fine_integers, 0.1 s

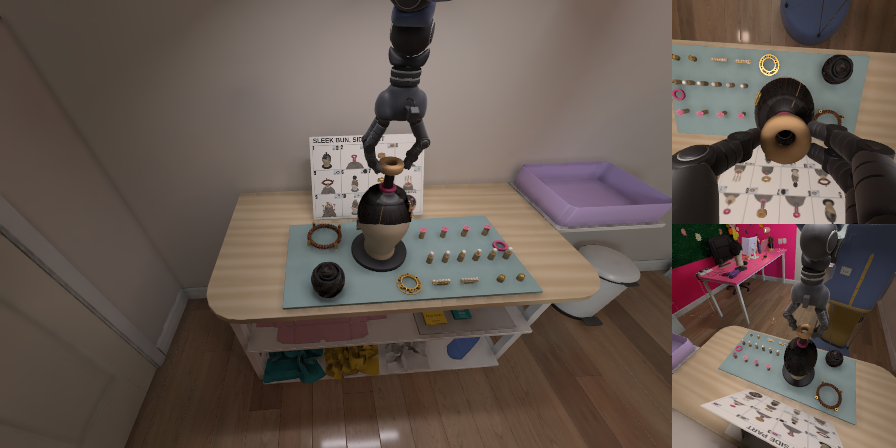R 751 -5 336, 0 0 -100, -26 97 0, 54, tips 0 -38 176, 15 38 178, -15 40 178. Base. Camera 139 13 658, 73 15 -66, 20 -98 0
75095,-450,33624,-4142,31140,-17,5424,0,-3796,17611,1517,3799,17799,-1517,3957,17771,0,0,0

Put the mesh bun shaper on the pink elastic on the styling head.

75291,-491,32953,-4133,31141,-17,3944,0,-2415,17285,1517,2664,17611,-1517,2939,17588,1,14,1
